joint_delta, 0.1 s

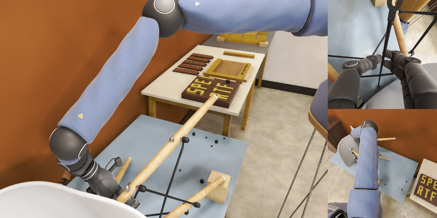R joints 94 2 -137 63 -69 51 25, 761 -33 190, -55 -3 -83, -44 86 26, 0, tips 0 -11 175, 15 9 177, -15 12 178. Torso joints 748. Base. Camera 681 533 889, -5 -86 -51, -100 6 0

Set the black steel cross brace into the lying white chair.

R504506499511506491491500t500509496i500493497m500490496 B500500500
